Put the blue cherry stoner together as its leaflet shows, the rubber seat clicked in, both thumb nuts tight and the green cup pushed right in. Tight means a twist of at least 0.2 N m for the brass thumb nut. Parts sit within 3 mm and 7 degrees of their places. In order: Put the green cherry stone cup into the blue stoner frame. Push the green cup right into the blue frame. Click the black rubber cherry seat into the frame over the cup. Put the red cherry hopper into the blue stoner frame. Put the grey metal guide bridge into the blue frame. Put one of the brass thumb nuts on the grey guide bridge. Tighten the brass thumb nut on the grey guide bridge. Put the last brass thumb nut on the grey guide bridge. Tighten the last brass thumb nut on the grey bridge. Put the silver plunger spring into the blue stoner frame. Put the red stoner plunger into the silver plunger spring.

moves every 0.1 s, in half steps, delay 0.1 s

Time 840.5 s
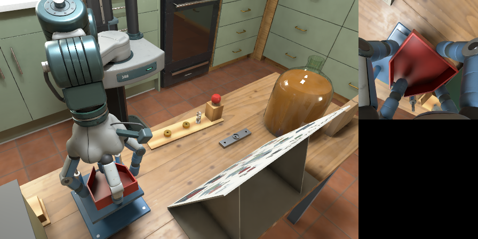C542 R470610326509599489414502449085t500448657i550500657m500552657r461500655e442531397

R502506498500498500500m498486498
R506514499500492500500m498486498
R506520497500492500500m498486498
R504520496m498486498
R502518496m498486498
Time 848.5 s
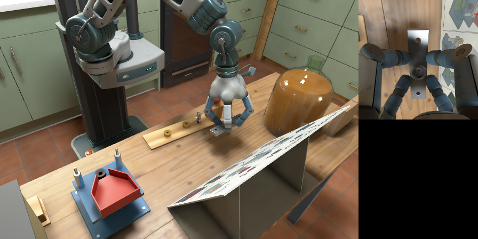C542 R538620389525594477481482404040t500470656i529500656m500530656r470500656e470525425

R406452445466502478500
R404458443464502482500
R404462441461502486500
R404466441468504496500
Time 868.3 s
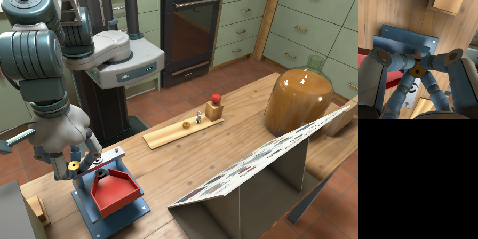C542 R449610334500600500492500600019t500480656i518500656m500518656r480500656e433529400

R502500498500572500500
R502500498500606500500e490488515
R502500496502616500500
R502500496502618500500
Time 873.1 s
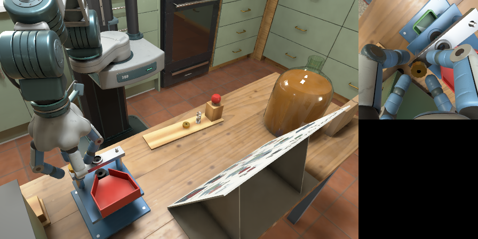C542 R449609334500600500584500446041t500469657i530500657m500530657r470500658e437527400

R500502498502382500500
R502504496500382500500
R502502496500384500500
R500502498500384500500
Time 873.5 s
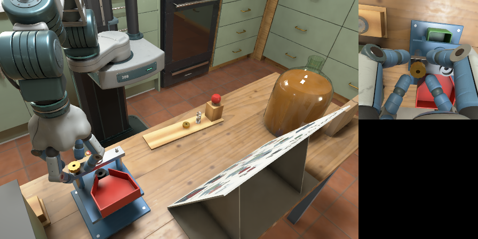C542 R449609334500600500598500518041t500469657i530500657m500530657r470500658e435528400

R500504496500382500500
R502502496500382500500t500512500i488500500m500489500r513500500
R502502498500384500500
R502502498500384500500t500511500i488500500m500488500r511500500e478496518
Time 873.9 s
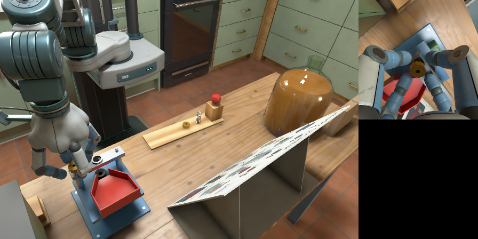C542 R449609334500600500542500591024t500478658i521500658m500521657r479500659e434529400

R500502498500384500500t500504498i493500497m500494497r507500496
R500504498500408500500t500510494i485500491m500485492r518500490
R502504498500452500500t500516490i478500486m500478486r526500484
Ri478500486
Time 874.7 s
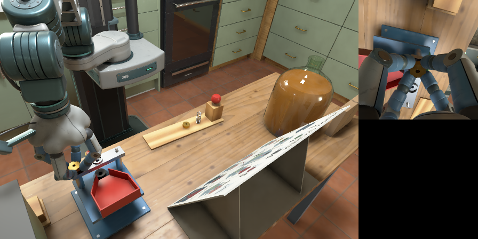C542 R449610334500600500493500600019t500480656i519500656m500518656r481500657e433530400

R500500498500590500500
R500500498500612500500t500515492i478500487m500479487r525500485
R500500498500618502500t500517491i475500485m500476486r527500483
R500500498500618502500e492486517
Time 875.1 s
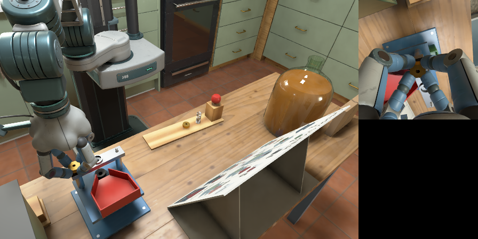C542 R449610334500600500569500572019t500480656i519500656m500518656r481500657e434528400

R500500498500618500500
R498500498500618500500
R498500498500618500500
R498500498500618500500
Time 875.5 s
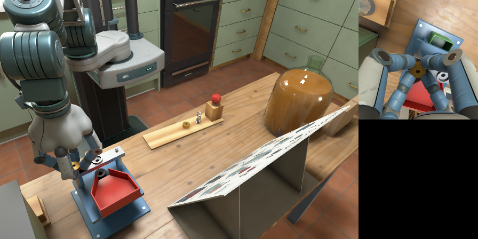C542 R449610334500600500600500506019t500481656i519500656m500519656r481500657e435527400

R498500498500618500500
R498500498502618500500
R498500498502618500500
R498500498500618500500
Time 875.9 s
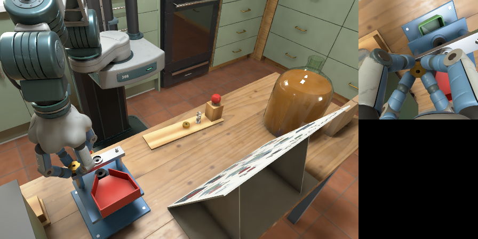C542 R449610334500600500562500422019t500481656i519500656m500519656r481500657e437526400

R498500500500618500500e494486517
R498500500500618500500
R498500500502618500500
R498500500502618500500
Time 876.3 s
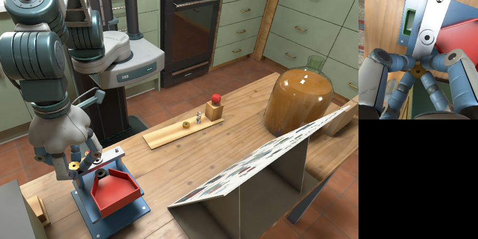C542 R449610334500600500492500400019t500481656i519500656m500519656r481500657e439526400

R500500500500616500500
R500500500500616500500
R500500500500618500500e498486518
R500500500500618500500
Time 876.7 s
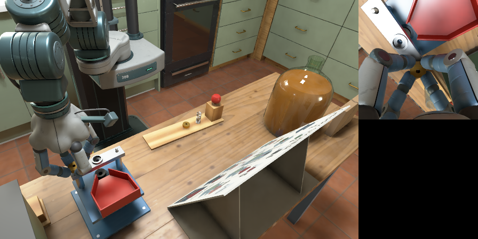C542 R449610334500600500420500440019t500481656i519500656m500519656r481500657e441525400

R500500500500618500500
R500500500502618500500
R500498500500616500500
R500498500500616500500
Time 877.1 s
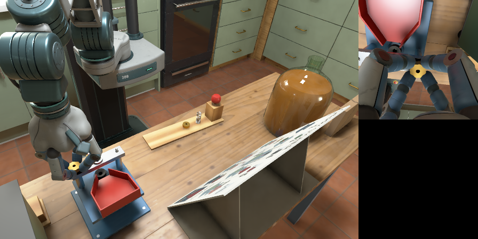C542 R449610334500600500405500531019t500481656i519500656m500519656r481500657e444524400

R502500500500618500500t500512493i481499489m499481489r521499488
R502500500500618500500t500504498i493500497m500493497r507500497e500488516
R502498500500610500500t500499500i501500500m500501500r499500500
R500500498500570500500t500497500i503500500m500503500r497500500
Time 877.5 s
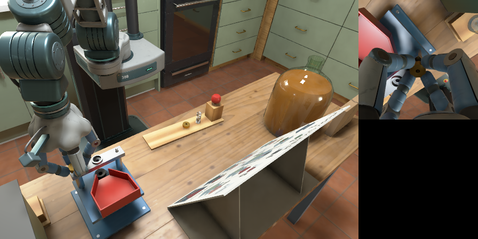C542 R449610334500600500456500590023t500478657i521500657m500520657r479500657e446524401

R502500498500518500500t500496500i505500500m500505500r496500500
R502498498500456500500t500492500i509500500m500510500r491500499
R500496498500410502500m500509501r492500500
R500496496500386502500m500506501
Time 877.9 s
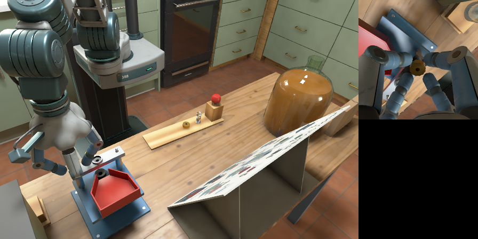C542 R449608334500600499426500567039t500470657i529500657m500529657r471500657e446524401

R502496496502382500500t500499501
R500500496502382500500
R500502498500382500500
R500502498500384500500
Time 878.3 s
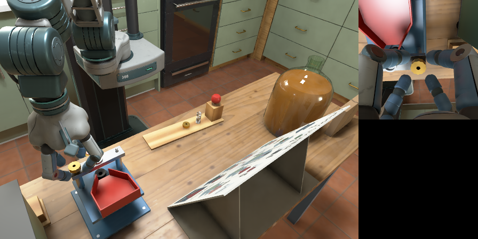C542 R449608334500600499401500487041t500470658i530500657m500530657r470500657e444524401

R502502498500384500500e470494513
R502504496502382500500
R500502496502382500500
R502502496500384500500
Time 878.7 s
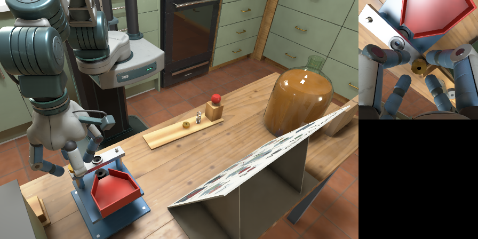C542 R449608334500600500444500417041t500470658i530500657m500530657r470500657e441525401

R502502496500384500500
R500502498500384500500
R500502498502382500500
R500504498502382500500
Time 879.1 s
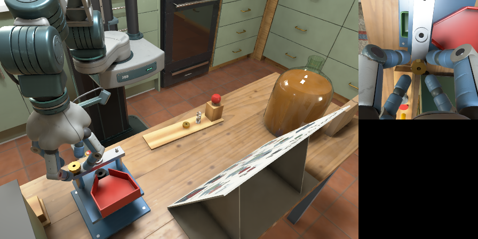C542 R449608334500600500515500401041t500470658i530500657m500530657r470500657e439525401

R502504496500382500500
R502502496500384500500
R502502498500384500500
R500504498500384500500e474496513
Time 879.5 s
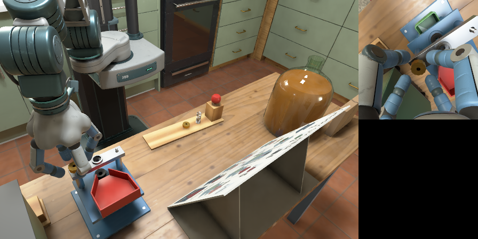C542 R449608334500600500584500446041t500470658i530500657m500530657r470500657e437526401

R500502496500382500500
R500502496500382500500
R502504496500384500500
R502506498500384502500
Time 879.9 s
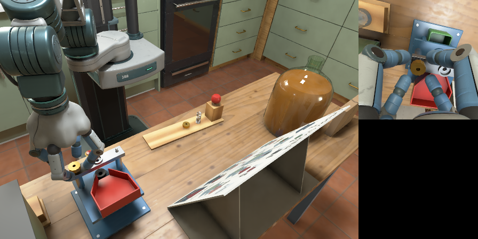C542 R449608334500600500592500538041t500470658i530500657m500530657r470500657e435528400

R500508498500384502500t500507499i495500500m500495500r505500500
R502508496500382500500t500513499i489500500m500488500r511500500
R502508496500382500500t500512500r511500500
R500508498500382500500t500504500i491500500m500495500r507500500e478498516
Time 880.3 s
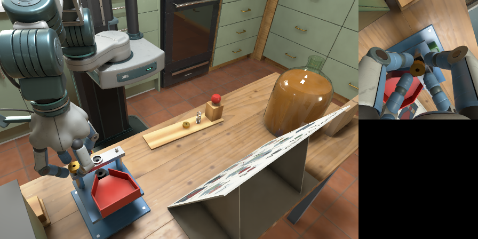C542 R449609334500600500542500591022t500480658i522500657m500521658r478500657e434529400

R502506498500390500500t500498500i496500500r499500500e478500516
R502506498500430500500t500505498i497500499m500494498r505500498
Rt500513494i487500493m500484492r516500492
R502504498500496500500t500519491i478500487m500475486r527500486
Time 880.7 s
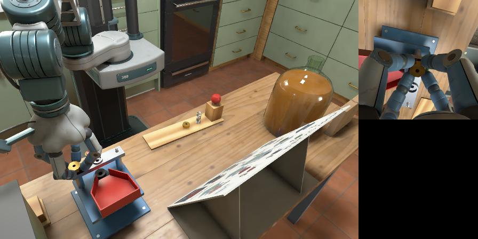C542 R449609334500600499490501600020t500480658i519500657m500520657r479500657e432530400

Rt500521489i474500484m500472483r529500483
Ri475500485m500473484r527500484
R502502498502526500500t500519490m500474485
R502502498502572500500i476500486r526500485
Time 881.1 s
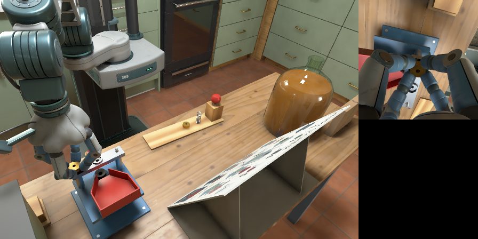C542 R449609334500600500503500600019t500481657i518500657m500519657r480500657e433530400

R502502498500606500500
R502502498500616500500
R502502498500618500500
R502502498500618500500
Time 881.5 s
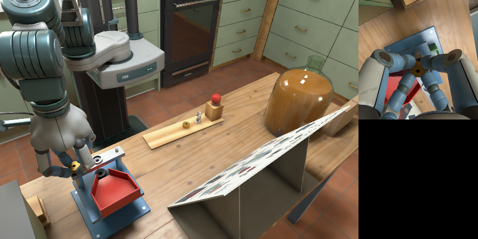C542 R449609334500600499576500564019t500481657i518500657m500519657r480500657e434528400

R500502498500618500500
R500502498502618500500i477499486m500475485r526499485e492488513
R500502498502618500500
R500502498502616500500
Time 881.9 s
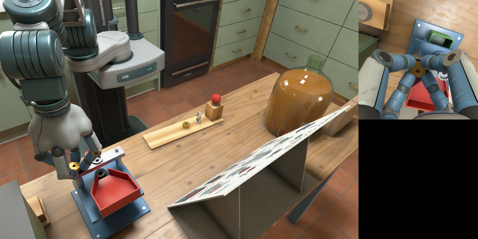C542 R449609334500600500600500495019t500481657i518500656m500519657r480500657e435528400

R498502498500618500500
R498502498500618500500
R498502498500618500500
R498504498500618500500e492486513
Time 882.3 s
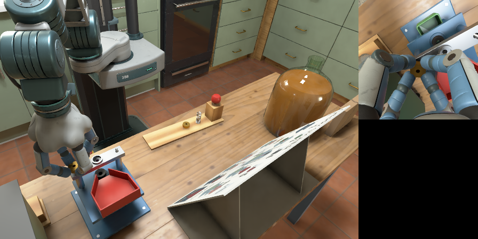C542 R450609334500600500554500416019t500481657i518500656m500519657r480500657e438526400

R498502498500618500500
R498502498500618500500
R498504498502618500500
R498502498500618500500
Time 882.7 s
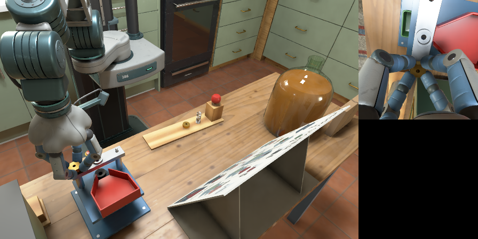C542 R450609334500600500472500404019t500481657i518500657m500519657r480500657e439525400

R498502500500618500500
R498504500500618500500
R498504500500616500500
R498502500500616500500t500518491i476499486r525499486e496488518
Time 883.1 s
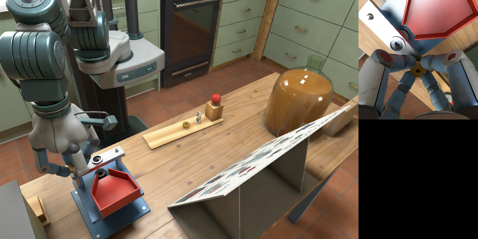C542 R449609334500600500409500458019t500481657i519500657m500519657r480500657e442525400

R500502500500618500500
R500504500500618500500
R500504500500618500500
R500504500500618500500i476499486m499475486r525499486
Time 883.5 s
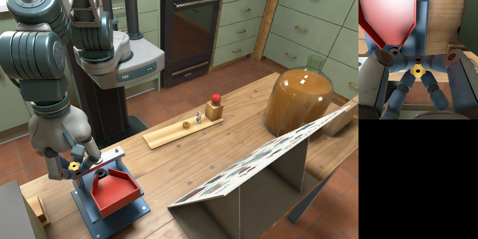C542 R449610334500600500405500531019t500481657i518500657m500519657r480500657e444524400

R500504500502618500500t500509496i487499494m500487494r513499494
R500504500502616500500t500501500i501500500m500501500r501500500
R502504500500590500500t500498500i502500500m500502500r498500500
R502504500500546502500t500496500i504500500m500504500r496500500
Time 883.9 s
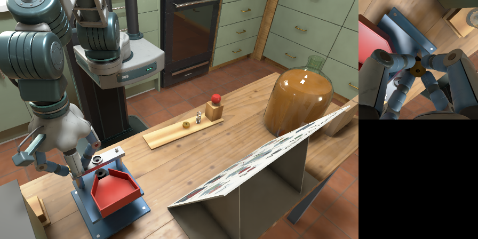C542 R449609334500600500458501591023t500479658i521500657m500521657r479500657e447524401

R500502498500488502500t500490499i510500499m500510499r490500499
R500500496500430500500t500490499i511500500m500509500r491500500e478488514
R500496496500396500500i507500500r494500500
R500496498500384500500t500498500
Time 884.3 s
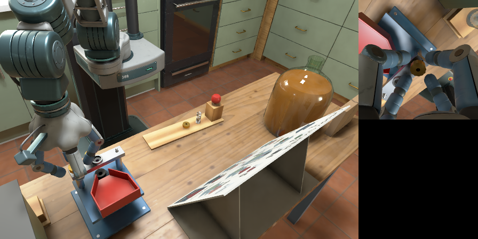C542 R449609334500600500425500566042t500469657i531500657m500529657r470500657e446524401

R502496498500382500500
R502500496502382500500
R500502496502384500500t500501500
R500504496500384500500e472494515
